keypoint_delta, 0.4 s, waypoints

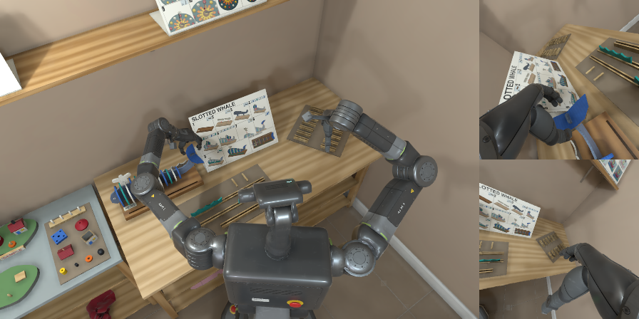R 257 843 756, 0 100 0, 9 0 100, 96, tips 15 -12 123, 21 106 124, 4 106 125, -13 107 122, -28 104 102. L -278 1170 982, 0 100 2, -89 1 -46, 57, tips 15 -11 124, 23 -82 125, 7 -82 126, -10 -41 63, -21 -40 56. Base. Camera 1360, -4 79 62, 100 4 0

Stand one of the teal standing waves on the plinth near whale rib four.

R500500500500500500500500500t500500500 L500477501503500502495500497t500500500i500500500m500500500r500500502l501501503 B500500500
